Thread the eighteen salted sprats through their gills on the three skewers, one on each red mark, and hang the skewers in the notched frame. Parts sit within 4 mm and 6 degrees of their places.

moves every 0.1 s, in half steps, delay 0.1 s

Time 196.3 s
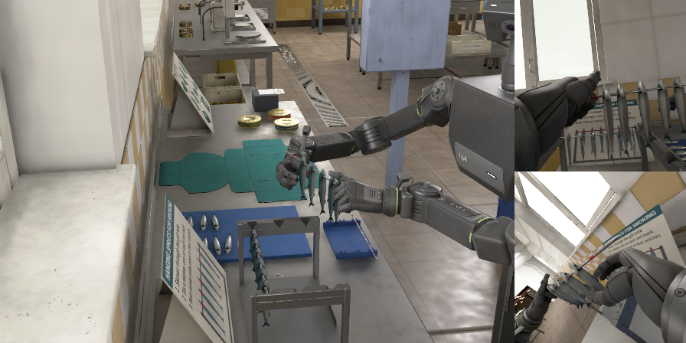C523 R522658606546502411411500454029t512519605i520560606m505560605r492534553l482534548e581668702 L536655567425549544565567537000t545416565i519461547m504463545r490465539l476463542e619642490

R498500506r500500502
R491500523l500500501
R481500545r500500501
R463502577r500500501
R449506601504502501500l501499501
R440516604515504503500e490468518
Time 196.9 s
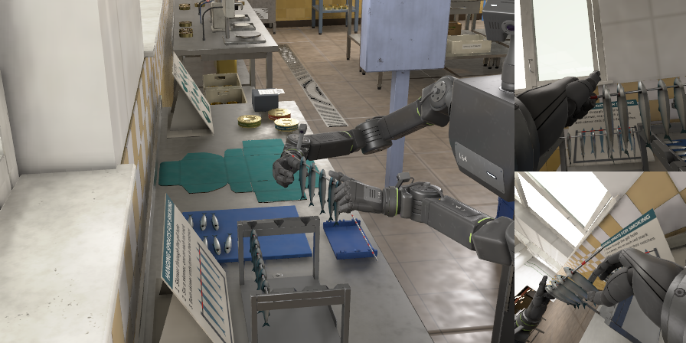C523 R519659612546502411411500454029t512519605i520560606m505560605r492534555l481534549e582667703 L536655567425549544565567537000t545416565i519461547m504463545r490465539l476463542e619642490

R438528593530508506500
R439542567546512510500
R441554542561516514500
R441560525572520516500
R441564518576522517500
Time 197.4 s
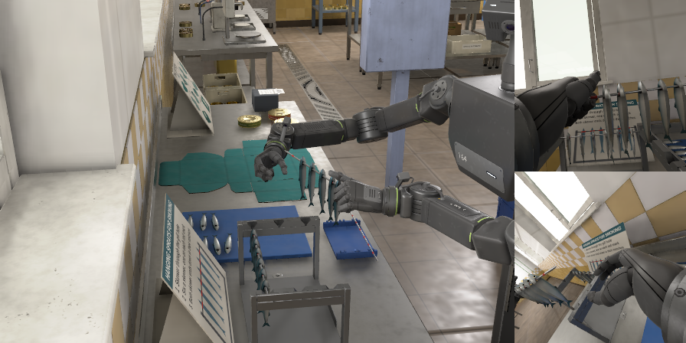C523 R507666629540523411409505460029t512519605i520560606m505560605r492534556l482533550e579660707 L536655567424549544565567537000t545416565i519461547m504463545r490465539l476463542e619642490

R443566516578522518500
R443566516578522518500
R443566516578522518500
R442568513578522518500
R442568510579522519500
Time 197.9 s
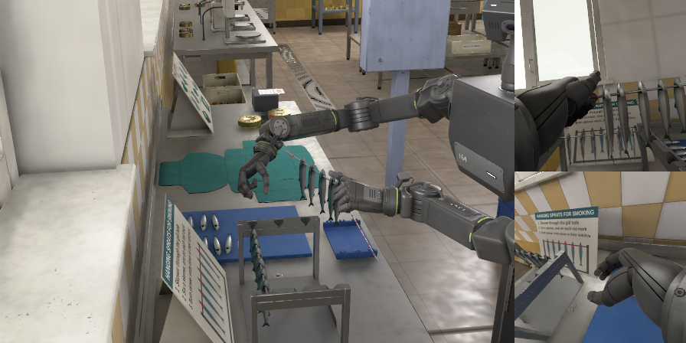C523 R494681633524568431403511477029t512519605i520560606m505560605r492534556l482533550e572651705 L536655567424549543565567537000t545416565i519461547m504463545r490465539l476463542e618642490

R441570508579520519500
R441570508579520519500
R442570506577520519500
R451572504568518518500
R459574503557516516500
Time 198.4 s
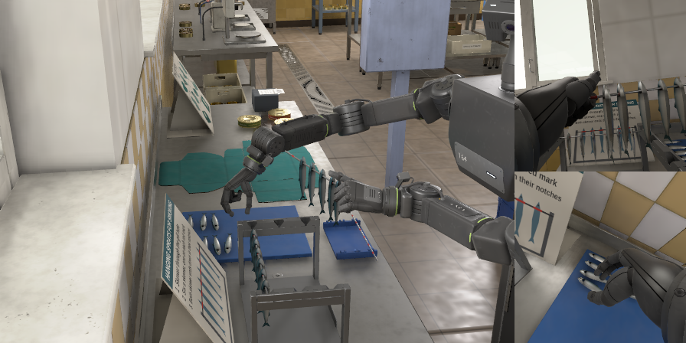C523 R480699637507597478400506498029t512519605i520560606m505560605r492534556l482533550e561651690 L536655567424549543565567537000t545416565i519461547m504463545r490465539l476463542e618642490

R474566502539512510500
R488554499523506506500
R497534498
hold
hold
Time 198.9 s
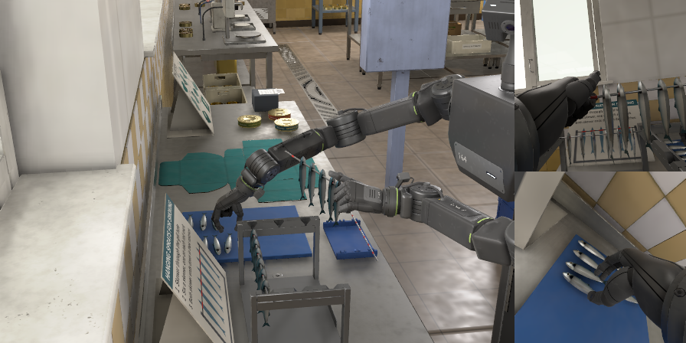C523 R475710638501600499400501505029t512519605i520560606m505560605r492534556l482533550e559654683 L536655567424549544565567537000t545416565i519461547m504463545r490465539l476463542e619642490

R503500500502500501500
hold
hold
R503512502t500503500i500497500m500497500
R502526504t501505499m500498499
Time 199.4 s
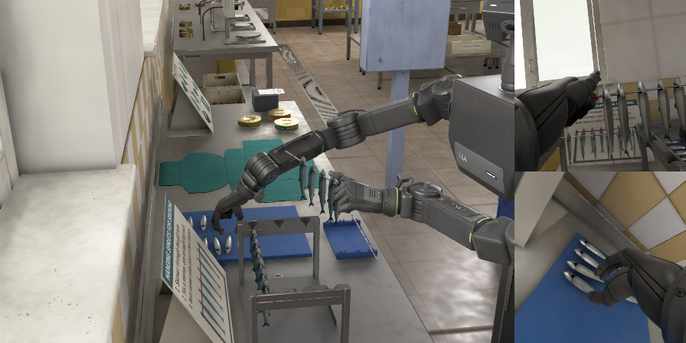C523 R475710638500600500400500505029t512519605i520560606m505560605r492534556l482533550e559655682 L536655567424549544565567537000t545416565i519461547m504463545r490465539l476463542e619642490

R502538504499498502500t500502500m500498500e500510490
R502542504
R502536504
R503526502
R502514501
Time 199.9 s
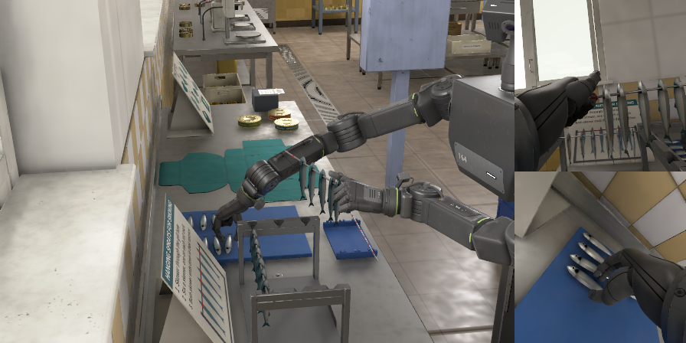C523 R475717639500600500400500504023t512522605i520557606m505557605r492534556l482533550e559657681 L536655567425549544565567537000t545416565i519461547m504463545r490465539l476463542e619642490

hold
hold
hold
hold
Rt500505500i500494500m500495500
hold
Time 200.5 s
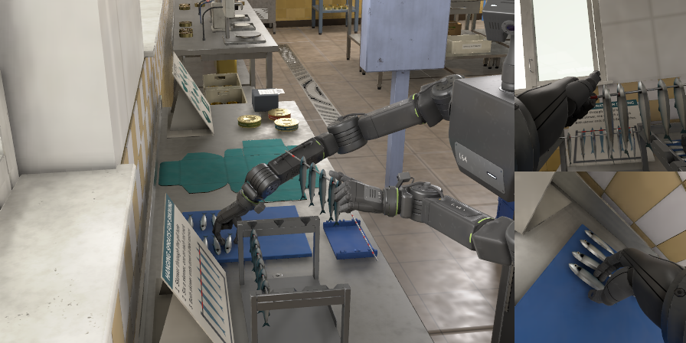C523 R475719639500600500400500504023t512521605i520557606m505557605r492534556l482533550e559657680 L536655567424549544565567537000t545416565i519461547m504463545r490465539l476463542e619642490

Rt500506500i500494500m500495500
Ri500495500m500495500
Rt501501500i500499500m500495500
Rt501506498i499497499m500499499
Rt501511497i499495498m500498498r500500498l500500499
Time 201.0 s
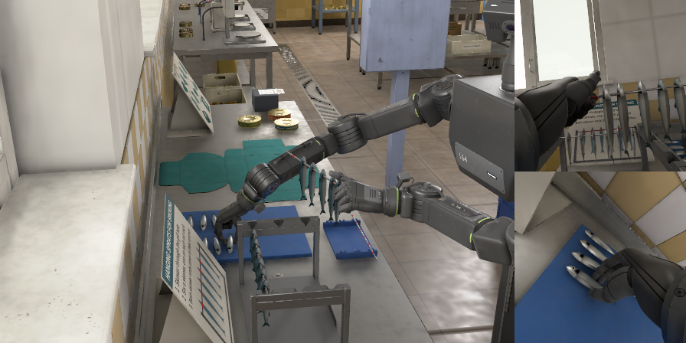C523 R475719639500600500400500504015t512523605i520551606m506551606r492534556l482533550e559657680 L536655567424549544565567537000t545416565i519461547m504463545r490465539l476463542e619642490

Rt502516495i499493497m499496497l500500498
Rr500500497
Rm500495498l501500498
Rr500500498l501500498
Rt501513496r500500498
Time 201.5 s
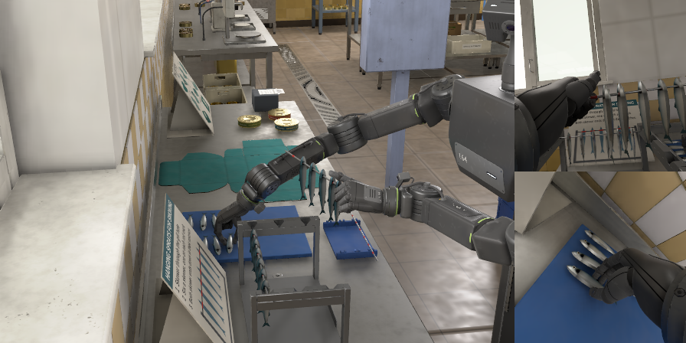C523 R475719639500600500400500504013t512525604i520551605m505551605r492534553l482533548e559657680 L536655567424549544565567537000t545416565i519461547m504463545r490465539l476463542e619642490

R503498500r500500498l500500498
R503492500
R504476501r500500498l500500498
R504448501497498498500
R509426501490498490500
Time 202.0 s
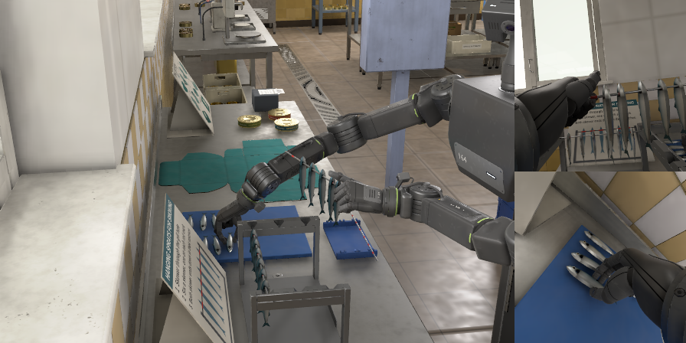C523 R475717639500600500400500504013t512526604i520551605m506551605r492534550l482533545e559657681 L536655567425549544565567537000t545416565i519461547m504463545r490465539l476463542e619642490

R517410500479496481500r500501498l500501499
R528408502466496472500
R535412502453494462500
R542416503443490460500
R545420502437488461500
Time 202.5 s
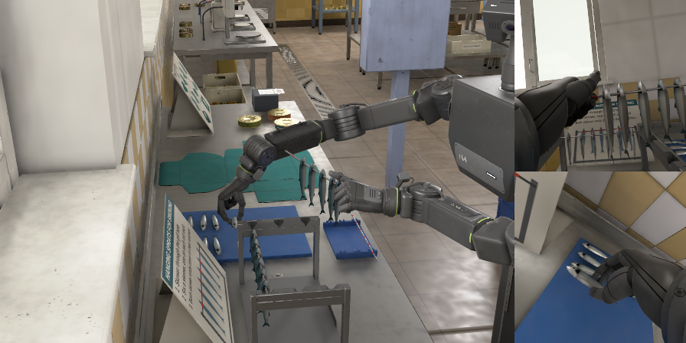C523 R480699638519596477402519498013t512526604i520551605m506551605r492534548l482534544e560650689 L536655567425549544565567537000t545416565i519461547m504463545r490465539l476463542e619642490

R547420503433488463500t502513497r499501499l500501499
R548422502430488468500
R549420503428488474500e523504533
R550422501424488479500e526510533
R552420502424488483500e530516533
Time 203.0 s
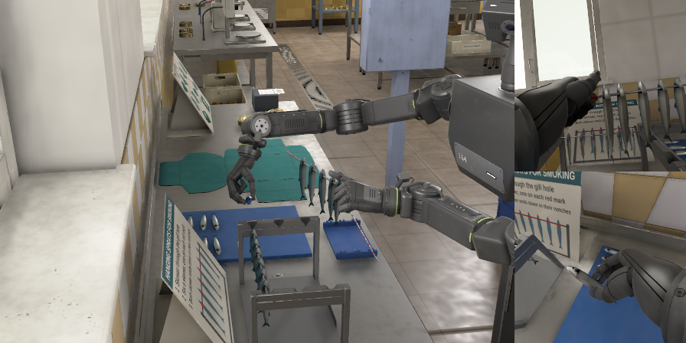C523 R489685638538573444408533480013t512526605i520551605m506551605r491535547l482535543e563650695 L536655567425549544565567537000t545416565i519461547m504463545r490465539l476463542e619642490

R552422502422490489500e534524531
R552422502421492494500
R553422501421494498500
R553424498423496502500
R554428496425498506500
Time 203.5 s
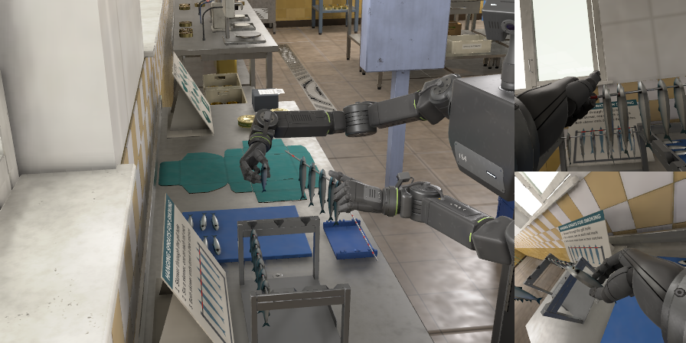C523 R499669637546534418411522459013t512526605i520551605m506551605r491535547l482535543e571654702 L536655567425549544565567537000t545416565i519461547m504463545r490465539l476463542e619642490

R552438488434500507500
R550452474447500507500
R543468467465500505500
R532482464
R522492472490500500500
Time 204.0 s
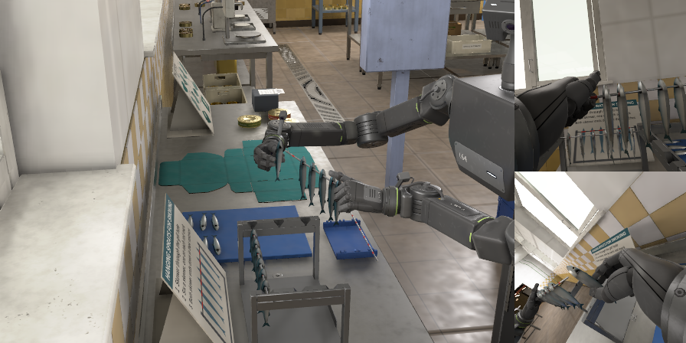C523 R509657632546504411411501454011t512527605i520550605m506551605r491535547l482535543e580663704 L536655567425549544565567537000t545416565i519461547m504463545r490465539l476463542e619642490

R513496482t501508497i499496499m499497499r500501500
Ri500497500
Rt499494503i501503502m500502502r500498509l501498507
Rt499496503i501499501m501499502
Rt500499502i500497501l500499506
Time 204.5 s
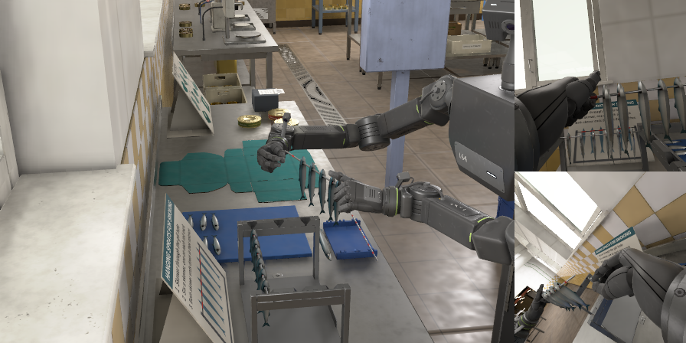C523 R510657630546501411411500454000t513534603i520546605m505547604r491534552l482533546e581665704 L536655567425549544565567537000t545416565i519461547m504463545r490465539l476463542e618642490

Rt500503500m500496500
Rt500501500i499499500m500499500
Rt500504499i499498499m500498499r500500499
R507504500506502502500t500501500i500502500m500502500
R510512502514504505500t500492500i501509500m500509500
R521526505530508506500t500485500i501512500m500513500r500500501
